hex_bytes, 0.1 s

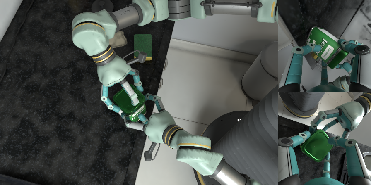R -27 755 305, 43 77 -47, -45 -27 -85, 63, tips 0 -51 146, 15 9 140, -37 32 146. L -7 809 288, -58 54 61, -82 -42 -40, 59, tips 0 48 147, 16 -9 140, -38 -24 146. Camera 880, -1 92 40, 100 1 0

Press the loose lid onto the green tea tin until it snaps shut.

80C802800800800800AA0800800800800800800800800800800800800800800800B0D800800800800800800800800800
